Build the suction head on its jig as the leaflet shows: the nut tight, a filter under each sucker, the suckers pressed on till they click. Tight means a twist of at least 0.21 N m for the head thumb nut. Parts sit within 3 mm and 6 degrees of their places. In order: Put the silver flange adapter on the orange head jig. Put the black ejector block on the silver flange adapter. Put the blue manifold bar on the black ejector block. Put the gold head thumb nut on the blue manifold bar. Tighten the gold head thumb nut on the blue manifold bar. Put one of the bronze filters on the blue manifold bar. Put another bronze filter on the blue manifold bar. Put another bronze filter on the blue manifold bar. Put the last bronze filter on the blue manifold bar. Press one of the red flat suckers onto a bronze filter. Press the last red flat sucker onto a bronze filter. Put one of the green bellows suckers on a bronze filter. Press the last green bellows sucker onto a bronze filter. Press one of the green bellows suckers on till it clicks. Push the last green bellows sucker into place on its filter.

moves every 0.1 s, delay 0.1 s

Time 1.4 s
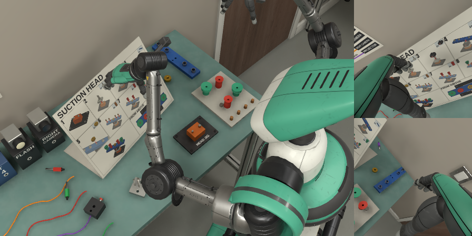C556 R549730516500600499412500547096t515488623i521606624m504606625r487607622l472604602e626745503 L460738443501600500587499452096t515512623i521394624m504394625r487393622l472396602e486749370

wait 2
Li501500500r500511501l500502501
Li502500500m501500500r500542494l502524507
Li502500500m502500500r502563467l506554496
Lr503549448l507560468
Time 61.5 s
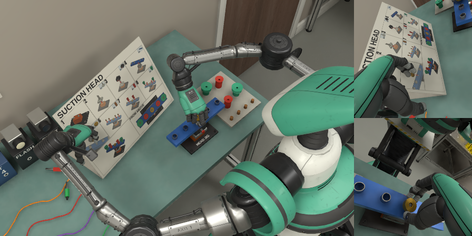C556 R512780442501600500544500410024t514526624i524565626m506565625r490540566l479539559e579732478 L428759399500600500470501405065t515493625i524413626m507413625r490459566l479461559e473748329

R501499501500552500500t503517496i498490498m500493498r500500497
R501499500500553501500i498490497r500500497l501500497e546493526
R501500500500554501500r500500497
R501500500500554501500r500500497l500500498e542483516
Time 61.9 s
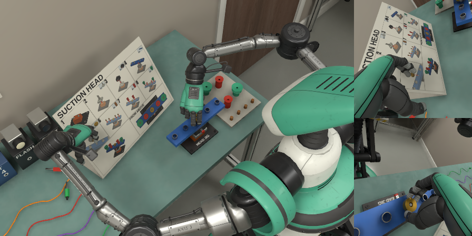C556 R512780443501600501470501405022t514527624i524564626m506564625r490540562l479540555e596730488 L428759400500600500470500405065t515493625i524413626m507413625r490459566l479461559e473748329

R501500500500551501500t504516496r500500497l500500498
R501500499500548501500e526467503
R501500499500544500500t505516496r500501497l500501498e516461497
R501500499500541500500
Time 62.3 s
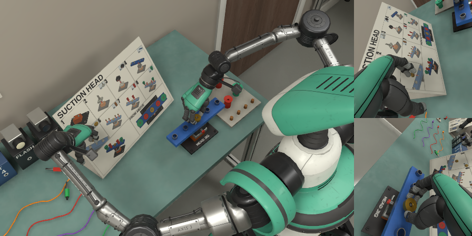C556 R512780443501600501415501447022t514527624i524564626m506564625r490540559l479540553e608717490 L428759400500600500470500405065t515493625i524413626m507413625r490459566l479461559e473748329

R501500499500539501500
R501500498500540501500m499494497r499501499l500501499e496485494
R501500498500542500500e489506499
R500500499501545500500
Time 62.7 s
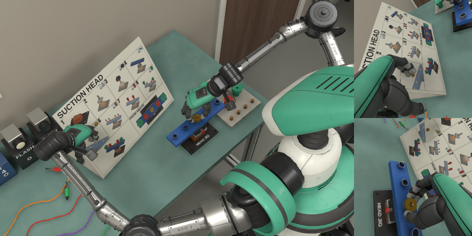C556 R513780443501600499400501503022t514527624i524564626m506564625r490542557l478541552e607711488 L428759400500600500470500405065t515493625i524413626m507413625r490459566l479461559e473748329

R500500499501549500500r500501499
R500500498501552500500
R500500498501554500500
R499500498501554500500
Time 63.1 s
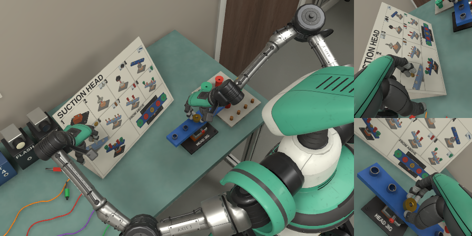C556 R513780443500600499428501569022t514527624i524564626m505564624r490542556l478541551e593710482 L428759400500600500470500405065t515493625i524413626m507413625r490459566l479461559e473748329

R499500498501554499500e455498470
R500500498501554499500e458496466
R499500498501554499500
R499500498501553499500e469506472
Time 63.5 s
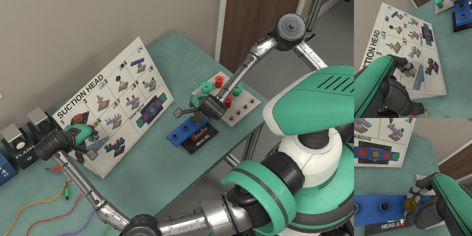C556 R513780443500600500498500600022t514527624i524564626m505564624r490542556l478541551e576710470 L428759400500600500470500405065t515493625i524413626m507413625r490459566l479461559e473748329

R499500499500553499500e474521481
R499500499501544499500e480530489
R500500500500524499500t506516496r500501499l500500499
hold
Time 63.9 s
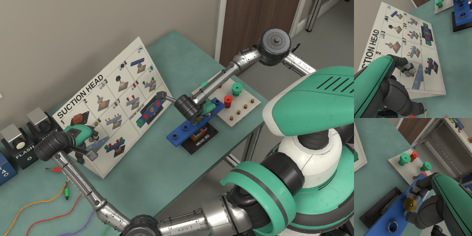C556 R513780443500600500554500584022t514527624i524565626m505564625r490543556l478542551e569718465 L428759400500600500470500405065t515493625i524413626m507413625r490459566l479461559e473748329

hold
R499500499501498500500t504513497i498491498m500495499
R499500500500496500500t501505499i499497499m500498499
R499500500500492500500t499499500i500500499m500501500
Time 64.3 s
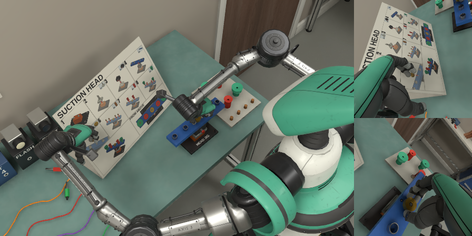C556 R513780443500600500553500585023t515527624i524566626m505565625r490543555l478542550e569718465 L428759400500600500470500405065t515493625i524413626m507413625r490459566l479461559e473748329

R499500500500487500500t499499500i500501500
R499500499500471500500t500498500i500501500m500502500e510472501 Le500501500
R499500499500456500500t500498500i500502500m500502500e520461505
R501499500500448500500t500495500i500505500m500504500r500499501l500500501
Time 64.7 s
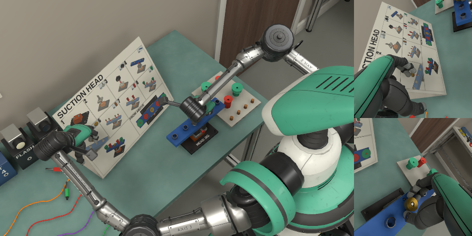C556 R512780443500600500515500599028t515525624i524568626m505568625r490543555l478542550e573709467 L428759400500600500470500405065t515493625i524413626m507413625r490459566l479461559e473748329

R501499500500446500500i500506500m501506500r500499502l501498503
R501499501500447500500i500504500r500498506l500499504
R500499501500447500500m501502500r500499504l501498504
R500499500500447500500r500499506l501499505e543504529
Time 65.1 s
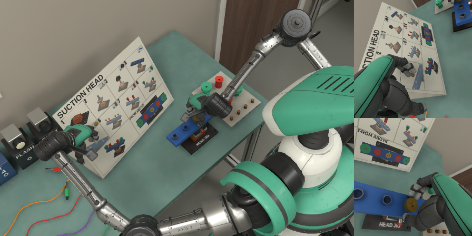C556 R512780443501600500441500580037t515521624i524573626m506573625r490541560l478540555e588706478 L428759400500600500470500405065t515493625i524413626m507413625r490459566l479461559e473748329

R501500500499446501500r500499505
R501500500499446501500l500500503e543511523
R500499501499448500500r500500502
R500499501499453500500l500500501
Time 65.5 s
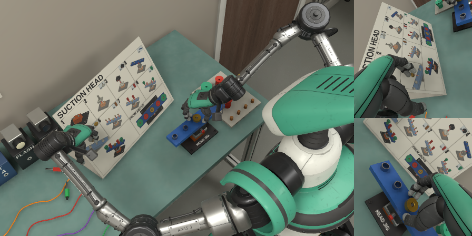C556 R513780442502600501401501515037t515521624i524573626m507573625r490540565l479539559e604710487 L428759400500600500470501405065t515493625i524413626m507413625r490459566l479461559e473748329

R500500501499457501500
R499500501499460501500
R499499501499461500500e501518505
R500500501499460499500
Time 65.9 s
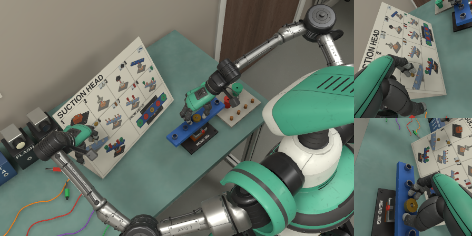C556 R513780442500600501410501456037t515521624i524573626m507573625r490540566l479539559e608717490 L428759400500600500470500405065t515493625i524413626m507413625r490459566l479461559e473748329

R500500501499457499500e487527502
R500500501499453500500
R500499500499449500500
R500500500499447499500e460518486
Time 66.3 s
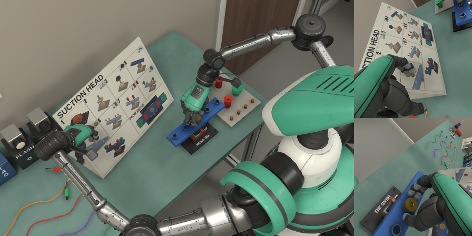C556 R512780443500600501448501414037t515521624i524573626m507573625r490540566l479539559e603725490 L428759400500600500470500405065t515493625i524413626m507413625r490459566l479461559e473748329

R500500500499446499500
R500500499499446499500e454506475
R500500499500446499500
R500500500500446499500
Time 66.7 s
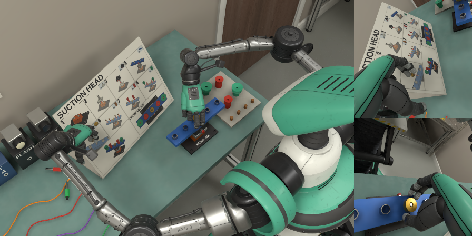C556 R512780443500600500533500406037t515521624i524573626m507573625r490540566l479539559e582732480 L428759400500600500470500405065t515493625i524413626m507413625r490459566l479461559e473748329

R500500500500458499500e467497473
R500500500501478499500
hold
hold
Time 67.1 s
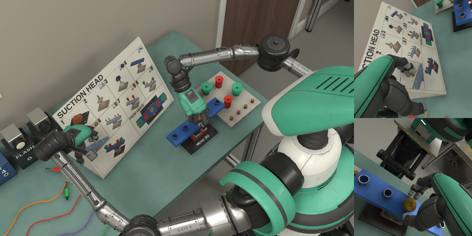C556 R512780442501600500567499426037t515521624i524573626m507573625r490540566l479539559e573731473 L428759399500600500470500405065t515493625i524413626m507413625r490459566l479461559e473748329

hold
R501499500500501500500t500505500i500494500m500495500
R501499500500502500500
R501499500500503500500t500505500i500494500m500495500
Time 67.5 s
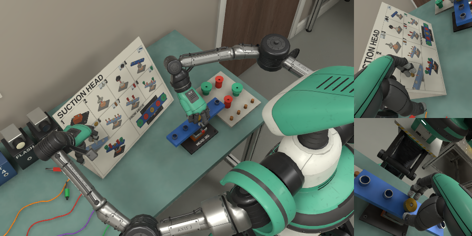C556 R513780443501600500566499425030t515524624i524569626m507569625r490540566l479539559e574731473 L428759400500600500470500405065t515493625i524413626m507413625r490459566l479461559e473748329

Rt500504500i500494500m500495500
R500500500500502500500t500499500i500494500m500495500
R500500500500503500500i500493500m500498500
R500500500500507500500t501505499i499497499
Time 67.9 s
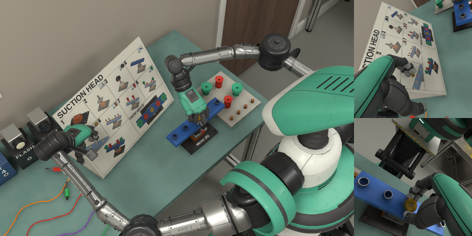C556 R513780443501600500563499422025t515524625i525564626m507566626r490540566l479539559e574731474 L428759400500600500470500405065t515493625i524413626m507413625r490459566l479461559e473748329

R500500500500514500500t501512498i498495498m500496498r500500498l500501498
R500500501501530500500t502517496i498492497m499493497r500500497l501500497
R500500500501545500500t501512497i499494498m499495498r500500497l501501497e535499526
R500500500500552501500i499493497r500500497l501501498
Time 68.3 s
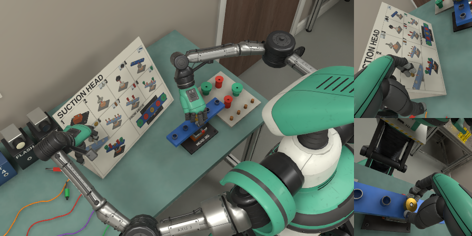C556 R513780443501600501527501404022t515527624i524564626m506565625r490540563l479539556e583732481 L428759400500600500470500405065t515493625i524413626m507413625r490459566l479461559e473748329

R500499500500553501500t501512497i498492497m500494498r500500497l500500498e547493526
R500499500500554500500t502514496i498491497r500500497l500500498
R500500500500554500500t502515496r500500497l500500498e543483516
R500500500500551501500r500501497l500501498
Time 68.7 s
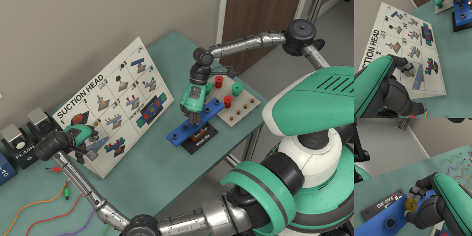C556 R513780443502600501451502413022t514527624i524564625m506565625r490540559l479540554e601727490 L428759400500600500470500405065t515493625i524413626m507413625r490459566l479461559e473748329

R500499500500548501500l500501498e525465502
R500500500500545501500
R500500500500541501500m500493497r499501498l500501498e508459491
R500500500500539501500
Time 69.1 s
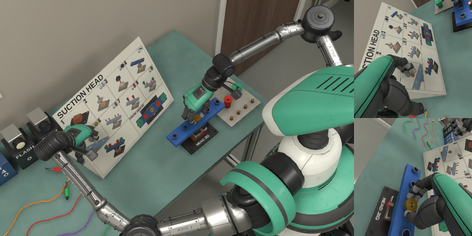C556 R513780443501600500408501460022t514527624i524564625m506565625r490541557l478541552e608712489 L428759400500600500470500405065t515493625i524413626m507413625r490459566l479461559e473748329

R500500500500539500500e496482493
R500500500500541500500e490507500
R500500501500544500500
R500500501500549500500
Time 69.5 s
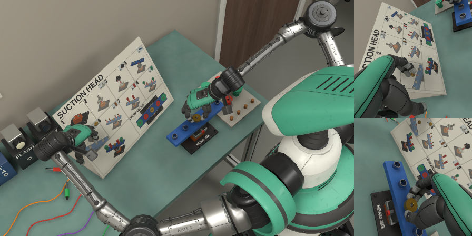C556 R513780443501600500402501518022t514528624i524564625m506565625r490542556l478542551e604709487 L428759400500600500470500405065t515493625i524413626m507413625r490459566l479461559e473748329

R500500500501553500500
R500500500501554500500
R500500500500554500500
R501500500500554499500e458500473
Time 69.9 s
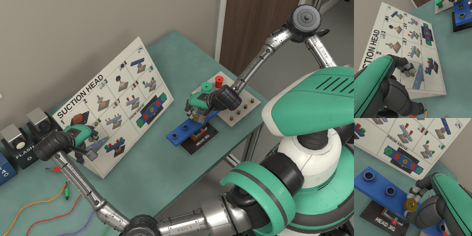C556 R512780443500600500442500581022t514527624i524564625m506565625r490542556l478542551e588708479 L428759399500600500470500405065t515493625i524413626m507413625r490459566l479461559e473748329

R501500499500554499500e460497468
R501500499500553499500
R501500499500553499500e469510474
R500500499500553499500e473526483 Le500502501
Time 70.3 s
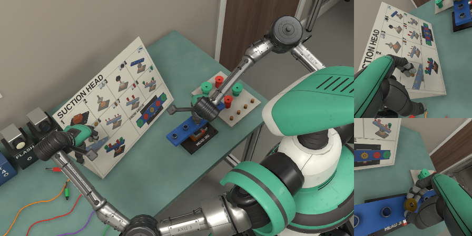C556 R512780443500600500517500599022t514527624i524564625m506565625r490542556l478542551e574709467 L428759400500600500470500405065t515493625i524413626m507413625r490459566l479461559e473748329

R500500499500545499500e480532491
R501500499500525499500
R501500499500508500500
hold
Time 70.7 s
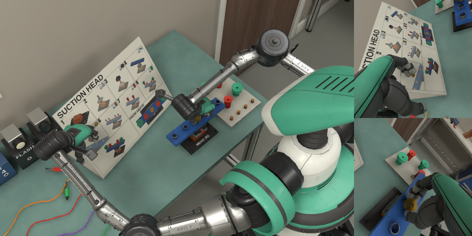C556 R512780443501600501556499583022t514528624i524564625m506565625r490542556l478542551e568717465 L428759400500600500470500405065t515493625i524413626m507413625r490459566l479461559e473748329

hold
R501500499500498500500t501509498i499495499m500496499r500501500
R501500499500496500500t500502500i500499500m500499500r500501500
R500500499500492500500t500499500i500501500m500501500r500499500
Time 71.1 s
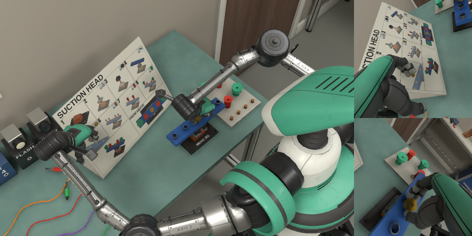C556 R512780443501600501554499584023t514527624i524565626m506566625r490542556l478542551e568717465 L428759400500600500470500405065t515493625i524413626m507413625r490459566l479461559e473748329

R500500499499486500500t500499500i500501500m500501500r500499500
R500500499499471501500t500498500i500501500m500502500e511482507
R500500500499455501500t500497500i500502500m500503500e521475513
R500499500500447500500t500495500i499506500m500506500r500499502l500499502
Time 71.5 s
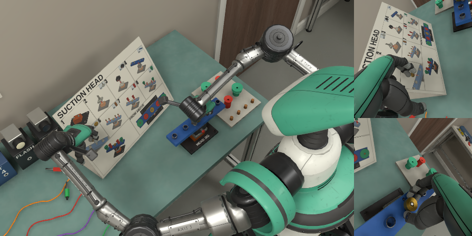C556 R512780443500600500516500599028t514525624i525567626m506569625r490541556l478542551e573711468 L428759400500600500470500405065t515493625i524413626m507413625r490459566l479461559e473748329

R501499500500446500500i499506499r500499506l501498505
R501500500500447500500m500502500r500499505l500499504
R500499501500447501500i500501500l501498503
R500499501500446501500r500500502l501498503
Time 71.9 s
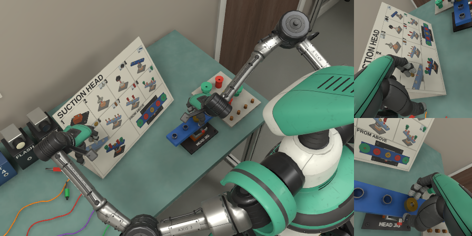C556 R512780443501600500441500581037t514521624i524573625m506573625r490540561l478540555e587709479 L428759400500600500470500405065t515493625i524413626m507413625r490459566l479461559e474748329

R501500500499446500500t501500500r500500502e546506526
R501500500499446500500r500500502
R500499501499447500500r500500502l500500501
R499498501499452501500r500500502e528511512 Le500498500
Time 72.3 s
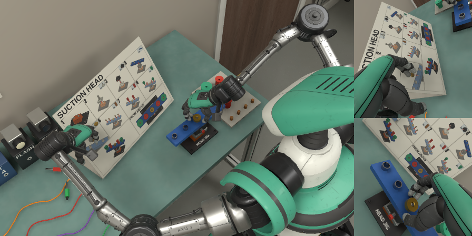C556 R513781442502600501401502515037t515521624i524573626m506572625r490540564l479538558e604713488 L428759400500600500470500405065t515493625i524413626m507413625r490459566l479461559e473748329

R500499501499456501500r500500502l500501501
R500499501499458501500
R500500501498459500500l500501501e501521505
R499500501498459499500
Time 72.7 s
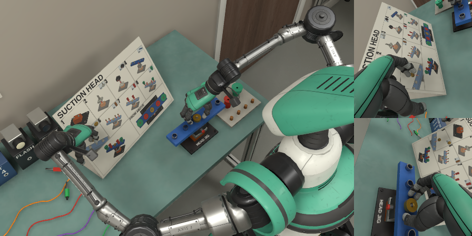C556 R513780443501600501411501454037t515521624i524573626m506572625r490540566l479539559e609719491 L428759399500600500470500405065t515493625i524413626m507413625r490459566l479461559e473748329

R499500501499456500500e484526500
R500500500499451500500
R500499500499448500500
R500500500499446499500e459516485
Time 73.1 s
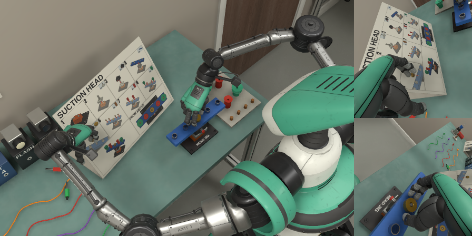C556 R513780443500600501460501408037t515521624i524573626m506572625r490540566l479539559e599730489 L428759400500600500470500405065t515493625i524413626m507413625r490459566l479461559e473748329

R500500500499446499500
R500500500499446500500e454504475
R500500500500446500500
R500499499501447500500
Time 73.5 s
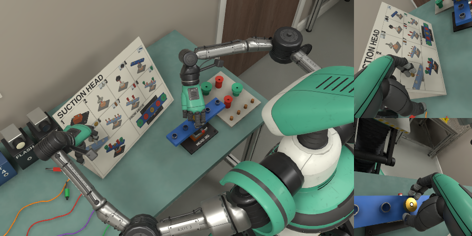C556 R512780443499600500537500407037t515521624i524573626m506572625r490540566l479539559e581732480 L428759400500600500470500405065t515493625i524413626m507413625r490459566l479461559e473748329

R500500499501462499500
R500500500501482499500e485496487
R501500501501496499500
R501499501
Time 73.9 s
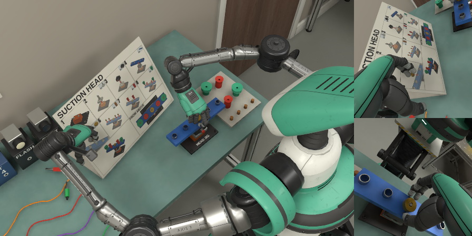C556 R512780442500600500567500426037t515521624i524573626m506572625r490540566l479539559e574732473 L428759400500600500470500405065t515493625i524413626m507413625r490459566l479461559e473748329

hold
hold
Rt500504500i500495500m500496500
R500500500500501500500t500505500i500494500m500495500
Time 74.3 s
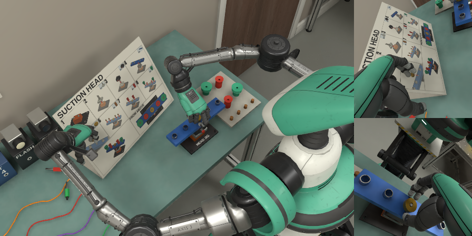C556 R513780443501600500566500425035t515522624i524571626m506571625r490540566l479539559e574732473 L428759400500600500470500405065t515493625i524413626m507413625r490459566l479461559e473748329

R500500501500502500500i500494500m500495500
R500500501500503500500t500504500i500494500m500495500
R500500500500503500500t500504500i500494500m500495500
R500499500500503500500t499500500i500498500m500499500
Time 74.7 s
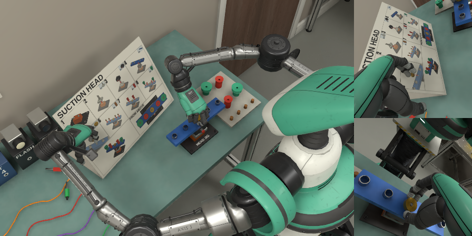C556 R512780443501600500564500423025t515526625i524565626m506566626r490540566l479539559e574732474 L428759400500600500470500405065t515493625i524413626m507413625r490459566l479461559e473748329

R500500500500507500500t500506498i499496498m500498498r500500499
R500500500500514500500t501512497i499494498m500495498r500500497l501500497
R500500500500529500500t502516496i499492497m500493497e522500518
R500499500501544500500r500500497
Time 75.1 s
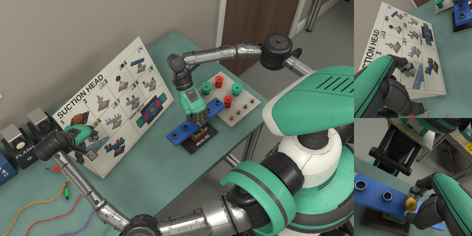C556 R512781443501600500544500410022t514527624i524565625m506565625r490540563l479539557e579732478 L428759400500600500470500405065t515493625i524413626m507413625r490459566l479461559e473748329

R500499500501552500500i498491498m500493498r500500497l501500498
R500499500500554501500l500500498e546495526
R500499500500554501500t503515496r500500497l500500498
R500499500500553501500l500500498e542483516
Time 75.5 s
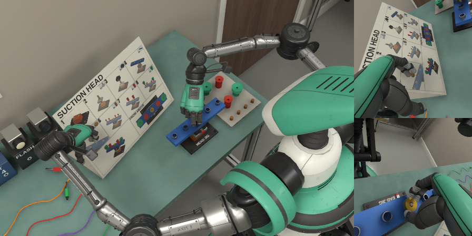C556 R512781443501600501469502405022t515527624i524564626m506565625r490540560l479539555e596730488 L428759400500600500470500405065t515493625i524413626m507413625r490459566l479461559e473748329

R500499500500551501500r500501497l500501498
R500499499500548501500e526466503
R500500499500544501500
R500500499500541501500r500501499l500501498e507461492
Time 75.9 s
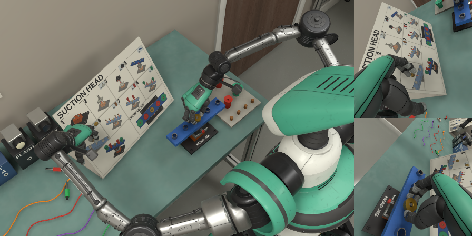C556 R513781443501600501415501447022t515527624i524564626m506564625r490540558l479540553e608718490 L428759400500600500470500405065t515493625i524413626m507413625r490459566l479461559e473748329

R500500499500539500500
R500500499500540500500e496486495
R500500500500542500500r499501499l500501500e490511501
R499500500500546500500
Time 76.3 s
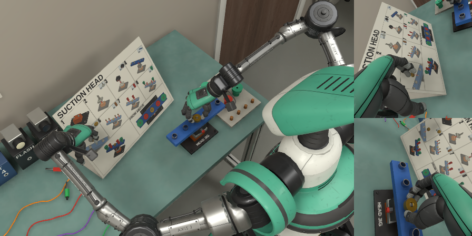C556 R513781443501600500400501502022t514527624i524564626m506565625r490541557l478541551e607712488 L428759400500600500470500405065t515493625i524413626m507413625r490459566l479461559e473748329

R499500500500550500500
R499500500501553500500
R499500499501554499500
R499500499501554499500e454495473
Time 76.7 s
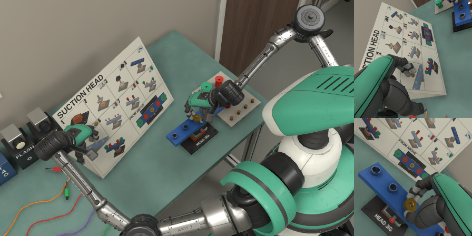C556 R513781443500600499428500569022t514527624i524564626m506565625r490542556l478542551e592711482 L428759399500600500470500405065t515493625i524413626m507413625r490459566l479461559e473748329

R500500499501554499500t505516496r500501499e456496470
R500500499501554499500e460498469
R500500499500554499500
R500500499500554498500e469508473 Le500500500
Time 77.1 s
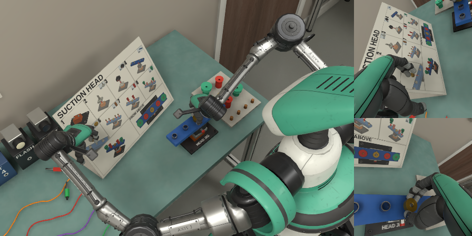C556 R513781443499600500498500600022t514527624i524564626m506565625r490543556l478542551e576710471 L428759399500600500470500405065t515493625i524413626m507413625r490459566l479461559e473748329

R499500499500554498500e472522479
R500500499500545499500e480527488
R500500499499524499500
R500500499
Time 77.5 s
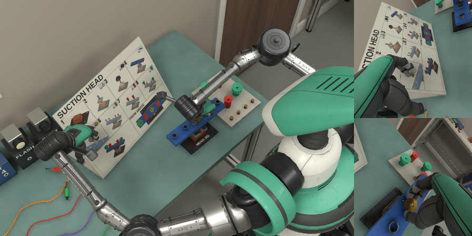C556 R512781443500600501554500584022t514528624i524564626m506565625r490543556l478542551e569718465 L428759400500600500470500405065t515493625i524413626m507413625r490459566l479461559e473748329

hold
hold
R500500499500499499500t503510497i499494498m500496498
R500500499500497499500t501502500i500499500m500499500
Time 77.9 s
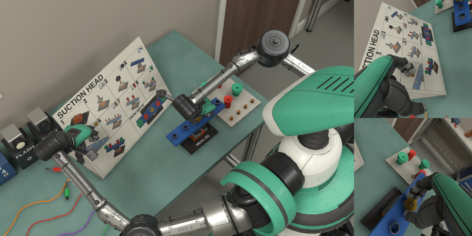C556 R512781443500600501554500584022t515528624i524564626m506565625r490543556l478542551e569718465 L428759400500600500470500405065t515493625i524413626m507413625r490459566l479461559e473748329

R500500500499493499500t500499500i500501500m500501500
R500500500499486499500t500498500i500501500m500501500
R500500499499471499500t500498500i500502500m500502500e511474502 Le500500500
R500500499499456499500t500498500i500502500m500502500e520463506
